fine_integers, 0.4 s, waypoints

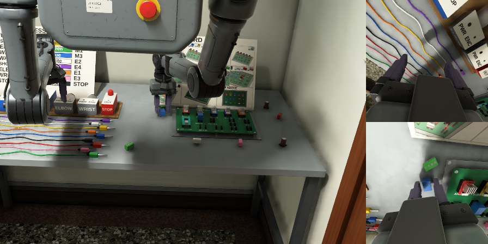R 504 -78 31, 0 0 -100, 24 -97 0, 33. L 380 320 103, 0 0 -100, 64 -77 0, 94. Base. Camera -847 -104 696, 88 -4 -47, -1 -100 5
50437,-7758,3118,31161,3838,-12,3291,38020,31981,10256,29522,10666,-21,9400,0,0,0

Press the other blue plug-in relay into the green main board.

50406,-7737,2319,31223,3745,104,896,38009,31983,10254,29521,10666,-24,9400,-2,3,0
